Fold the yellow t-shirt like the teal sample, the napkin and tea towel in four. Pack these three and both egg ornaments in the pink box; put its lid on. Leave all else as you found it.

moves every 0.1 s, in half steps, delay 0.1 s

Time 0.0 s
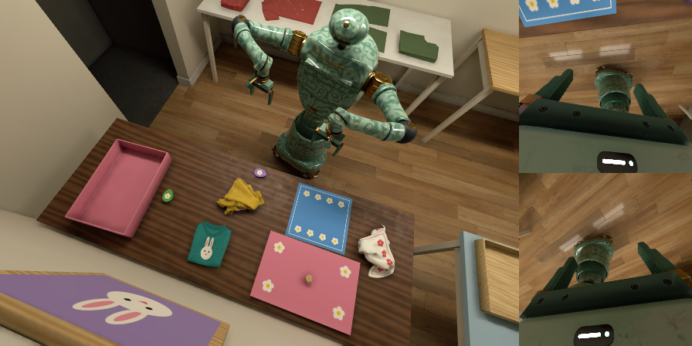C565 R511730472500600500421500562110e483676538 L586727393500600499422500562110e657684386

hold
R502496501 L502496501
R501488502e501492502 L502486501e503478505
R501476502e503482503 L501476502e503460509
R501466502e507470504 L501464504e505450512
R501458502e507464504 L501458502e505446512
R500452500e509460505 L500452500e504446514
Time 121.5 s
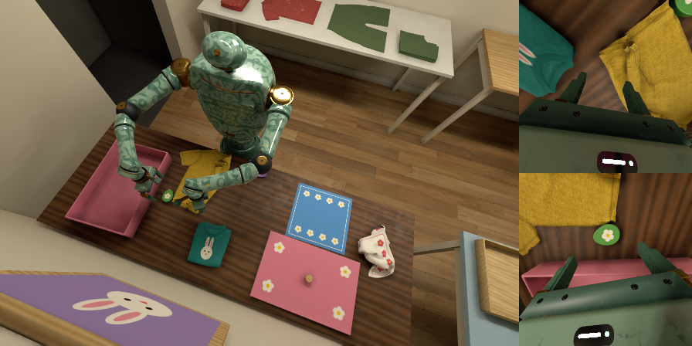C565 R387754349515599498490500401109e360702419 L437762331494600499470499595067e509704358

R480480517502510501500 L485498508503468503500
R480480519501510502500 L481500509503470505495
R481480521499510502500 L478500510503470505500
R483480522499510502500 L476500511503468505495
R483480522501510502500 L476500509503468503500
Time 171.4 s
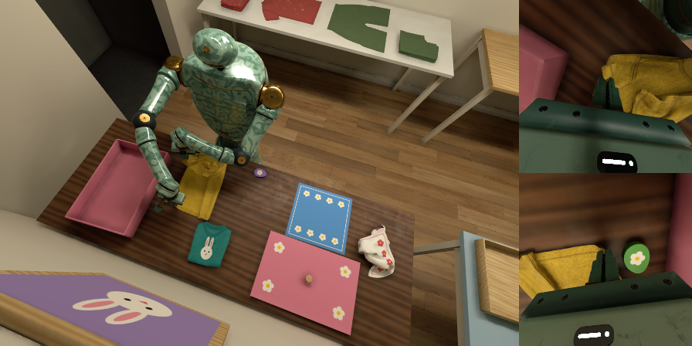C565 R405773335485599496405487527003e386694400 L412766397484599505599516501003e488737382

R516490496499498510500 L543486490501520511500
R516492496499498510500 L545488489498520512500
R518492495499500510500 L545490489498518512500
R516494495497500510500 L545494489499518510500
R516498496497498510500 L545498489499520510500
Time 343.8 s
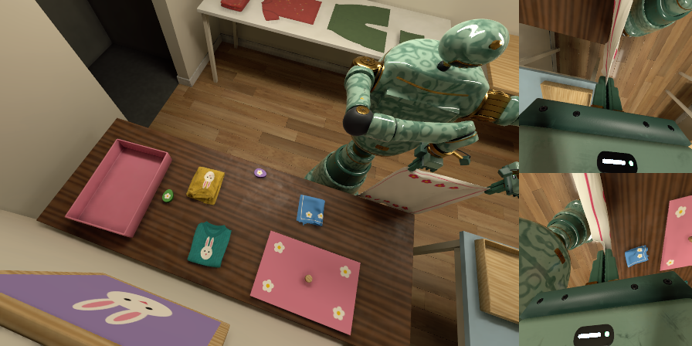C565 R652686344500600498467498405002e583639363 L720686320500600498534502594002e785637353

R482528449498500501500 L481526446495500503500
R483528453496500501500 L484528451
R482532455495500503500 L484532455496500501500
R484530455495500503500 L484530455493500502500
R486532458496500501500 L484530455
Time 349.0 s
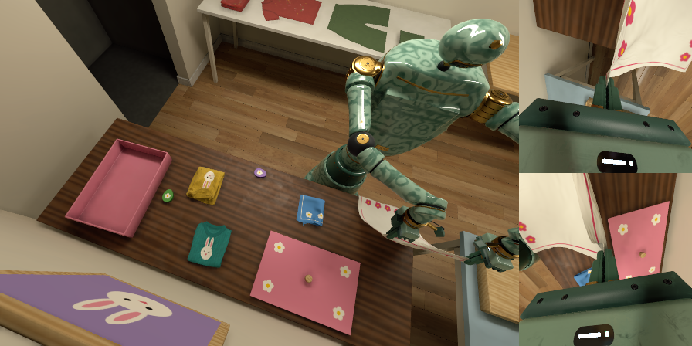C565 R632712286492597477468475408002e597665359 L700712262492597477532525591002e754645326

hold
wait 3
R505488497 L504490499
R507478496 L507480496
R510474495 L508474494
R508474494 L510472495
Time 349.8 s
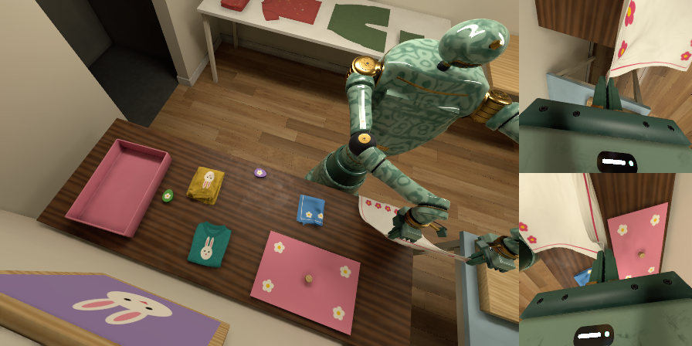C565 R633711285492597477468476408002e598664359 L701711262492597476532525591002e755644326

R508474494 L510474495
R508474494 L508474494
R508474494 L508474494
R507476496 L508476494e501484504
R505484497 L505484497
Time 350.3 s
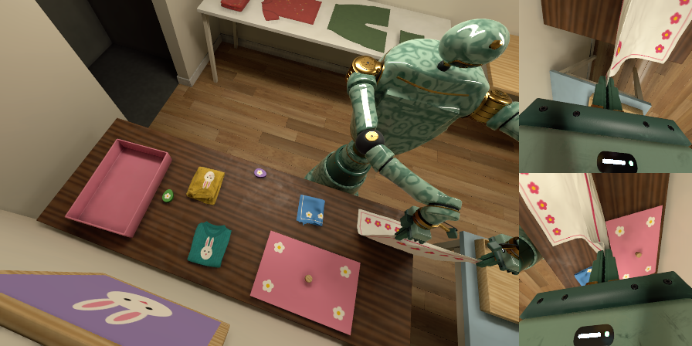C565 R636704283492597477468476408002e603660358 L703704260492597476532525591002e755642327

hold
hold
hold
hold
hold
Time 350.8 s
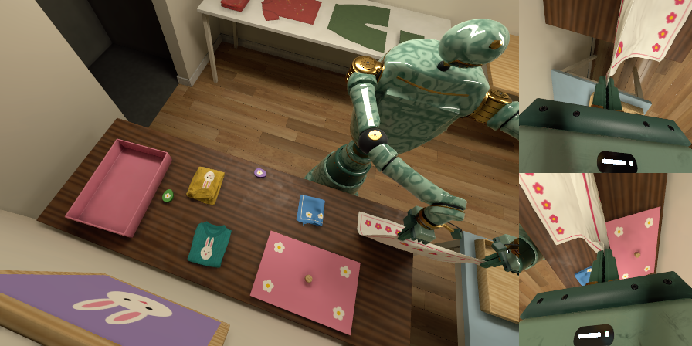C565 R636702283492597477468475408002e604658357 L704702259492597476532525591002e755640327

hold
hold
hold
hold
hold
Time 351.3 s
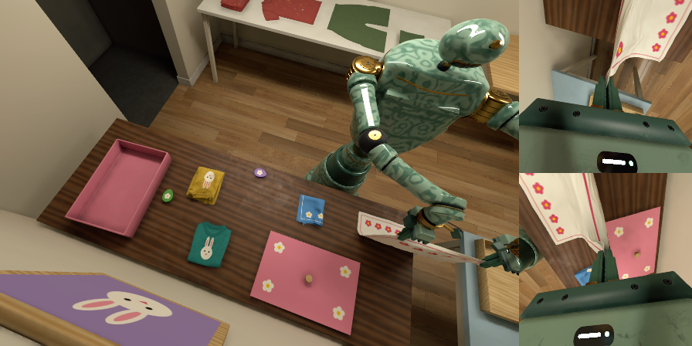C565 R636702283492597477468475408002e604658357 L704702259492597476532525591002e755640327

hold
hold
hold
hold
hold
R496514493496500501500 L496514493496500501500
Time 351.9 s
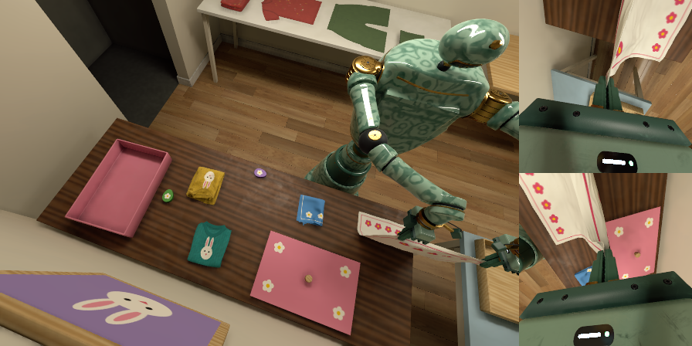C565 R636702283492597477468475408002e604658357 L704702259492597476532525591002e755640327

R492530485491500503500 L492530485491500503500
R489538482489500503500 L489538480488500505500
R489536482489500503500 L491536483488500505500
R490536486489500503500 L491534487491500503500
R491534489491500503500 L491534489491500503500
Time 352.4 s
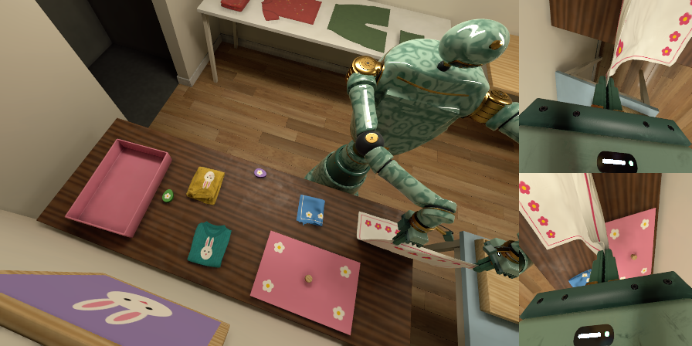C565 R634709279490595470469469410002e603663358 L702709255490595470531532589002e755644326

R492536491493500502500 L490536491493500502500
R492536491495500503500 L492538493493500502500
R492536493495500503500 L492534493
R491534495495500503500 L491536495495500503500
R490534497496500501500 L491532495495500503500
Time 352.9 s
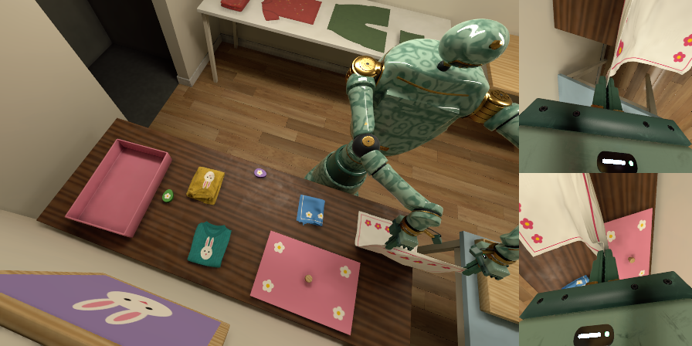C565 R632718276488593465469463412002e603668359 L700718253488593464531538587002e753650325

R492532498496500501500 L494530498496500501500
R498528508496500501500 L498528508496500501500
R501526517 L501526517
R504524526 L506524529e513502504
R508524536e470516508 L508524536
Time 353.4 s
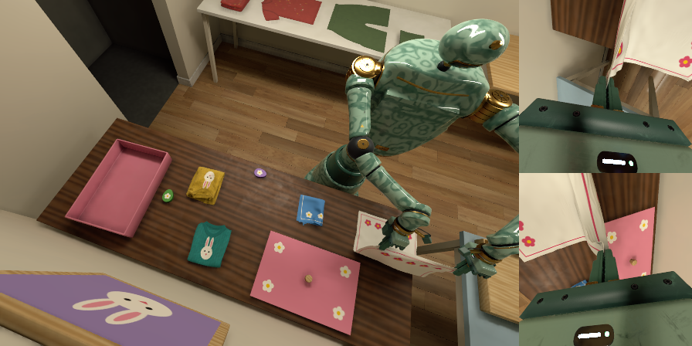C565 R631727277487591461470459414002e600673360 L698727253487591461530541586002e753654325

R509522540 L509522540
R511522541 L511522541
R511526541 L511526541
R510526536500500500500 L510526536
R510526536 L510526536
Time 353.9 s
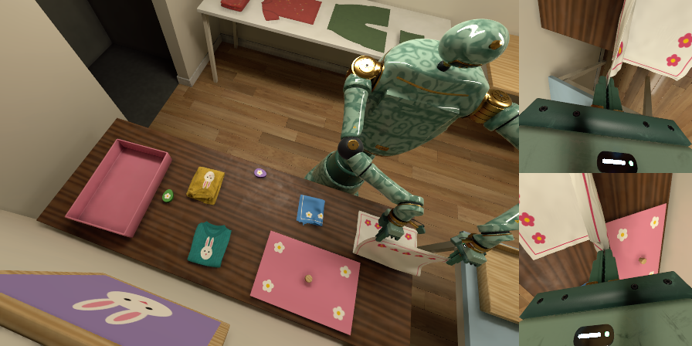C565 R633734287487591461470459414002e593678363 L701734263487591461530542586002e759655328

R510526536498500501500 L510526536
R512528537 L511528539498500501500
R512528537 L511528539
R510528536 L510528536
R510528535498500501500 L510528535498500499500
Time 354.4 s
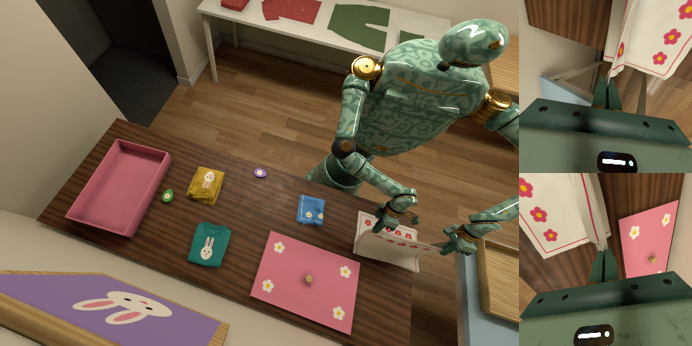C565 R636742297486591460470458414002e589684366 L704742273486590460530543585002e764658331

R509528532 L510528535498500501500
R509528532 L511528533498500501500
R509528532498500499500 L510528530498500501500
R510530530498500501500 L508528530498500501500
R510530530498500501500 L508528530498500501500
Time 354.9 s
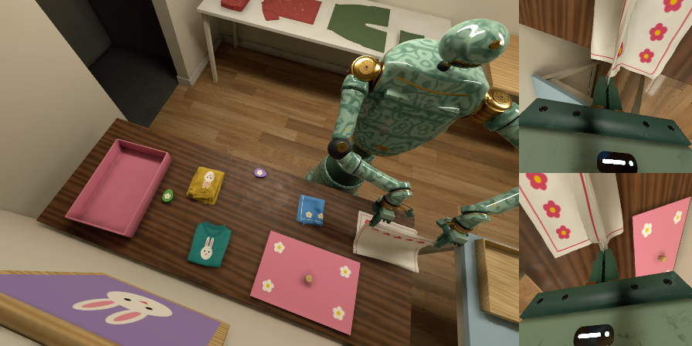C565 R639749305486590458470456415002e587689369 L707749281486590458530544585002e768662334

R508528528498500501500 L508530530496502501500
R506530527498500501500 L508530528
R507530525498500501500 L507528525498500501500
R507530525496500501500e501514509 L507530525498500501500
R508528523 L508530523498500501500
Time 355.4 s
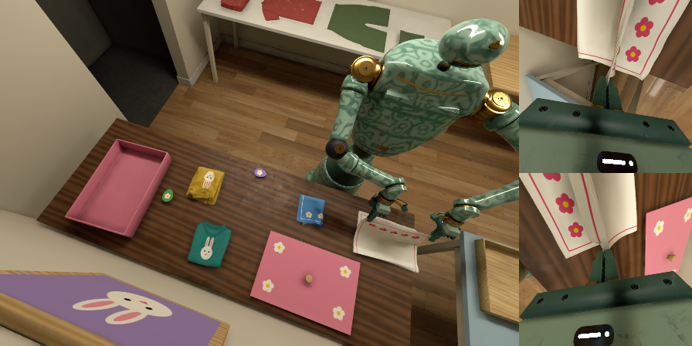C565 R641758312485589457471454416002e588695372 L709757289485588456530547583002e771667337

R504518514 L504518514
R502506507
L499498502
hold
L502498501498500499500
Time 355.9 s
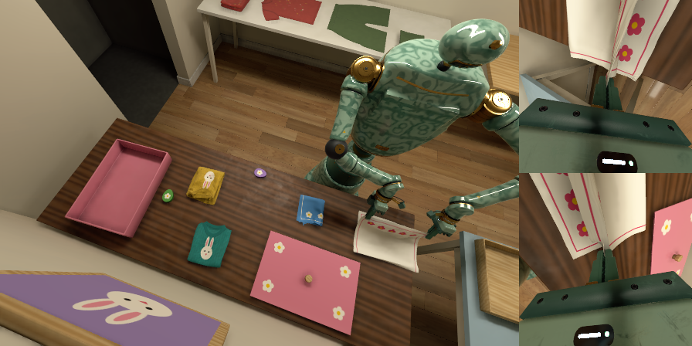C565 R642762316484588455471453417002e588696373 L709762292484588455529548583002e772669338

L500500500
hold
hold
hold
hold
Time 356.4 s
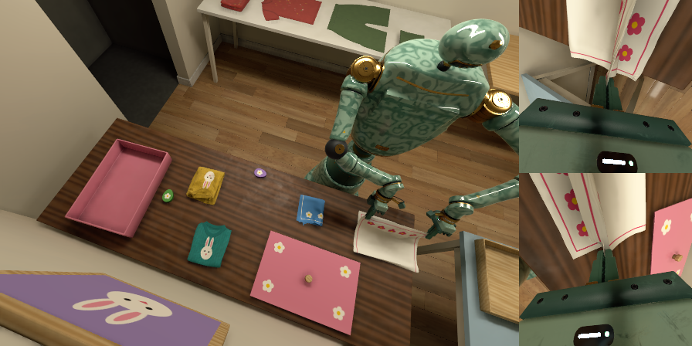C565 R642762316484588455471453417002e588696373 L710762292484588454529548582002e771669338

hold
R503506509498500501500 L502504507
R505510518 L505510512498500501500
R506514521496500501500 L506514514
R506514521 L506514514496500501500e501506502
R506514521498500501500 L505514512496500501500
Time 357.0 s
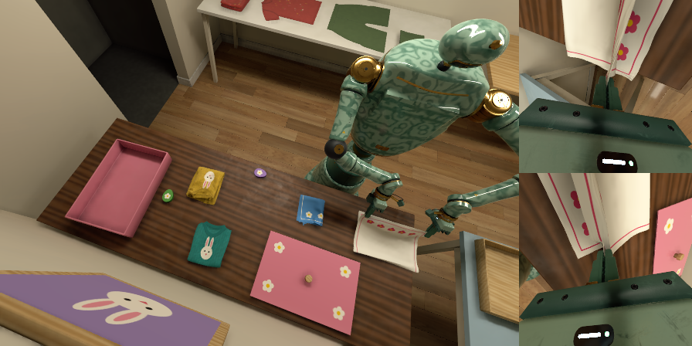C565 R643764319484587453471451418002e588698374 L710764294484587453529549582002e772671339

R505514518498500501500 L503514511
R505514516496500501500 L505514512498500501500
R505514516496500501500 L503512509496500501500
R504514516 L503514509496500501500
R502514513498500501500 L503514509
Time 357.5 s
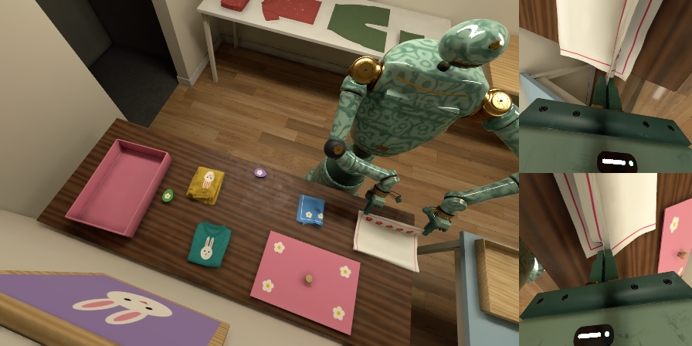C565 R644768323483585451471448419002e589702377 L711768297483585450529552580002e773673340

R503516511498500501500 L503514509498500501500
R503516511495500503500 L502514507495500503500
R503514509 L502514507
R501514509496500501500 L502514507496500501500
R501516509 L501514504496500501500
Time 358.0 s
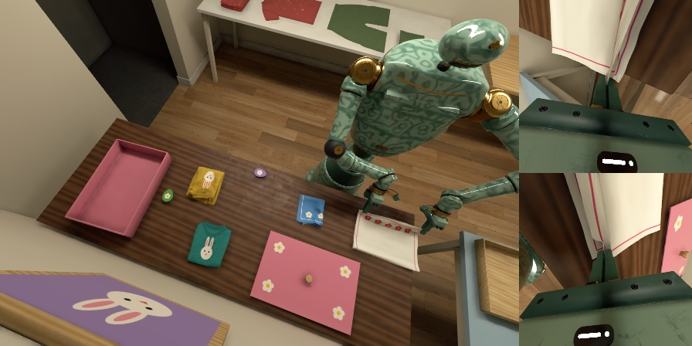C565 R645772326482584448472445421002e590704379 L712772298482584448528555579002e773676341

R500514506498500501500 L501514504
R501508502 L501508504498500501500
hold
hold
L500498500
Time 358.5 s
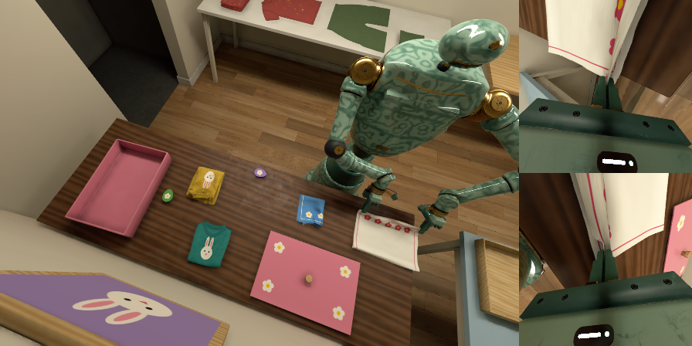C565 R645775327481583447472444422002e591706380 L712775299481582446528557578002e773678342

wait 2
R504498501 L504498499
R508498500 L507498498
R510500501 L509500497
R508500500 L509500497
R504500499
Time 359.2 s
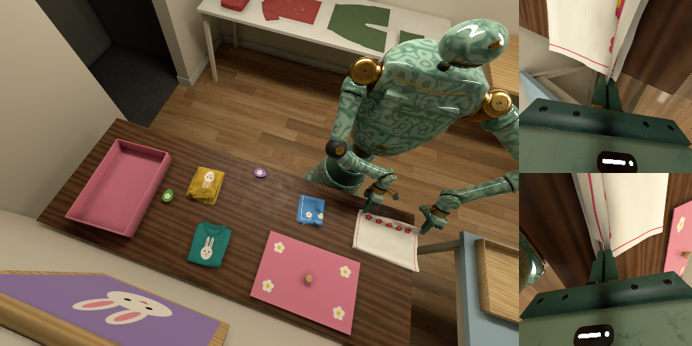C565 R647775327481583447472444422002e592706380 L714774299481582446528557578002e773678342

hold
hold
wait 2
R501498504500500500515 L501498502502500499515
R502496507502500499522 L502496507504500499522
R503496511507500498500e495494494 L503496511507500498500
